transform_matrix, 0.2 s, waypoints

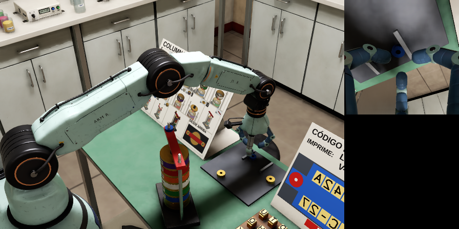R 657 -130 47, 0 -1 -100, 87 50 0, 34, tips 0 -25 132, 21 12 132, -22 13 132. Base. Camera -131 -763 922, 47 65 -59, 79 -61 -4
matrix: -0.499 0.866 0.002 0.657 0.866 0.499 -0.007 -0.130 -0.007 -0.002 -1.000 0.047; gripper: 0.034; thumb: 0.000 -0.025 0.132; index: 0.021 0.012 0.132; middle: -0.022 0.013 0.132
base: 0.000 0.000 0.000

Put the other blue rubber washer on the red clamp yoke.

matrix: -0.500 0.866 0.003 0.655 0.866 0.500 -0.008 -0.126 -0.008 -0.002 -1.000 0.028; gripper: 0.037; thumb: 0.000 -0.027 0.132; index: 0.023 0.013 0.132; middle: -0.023 0.013 0.132
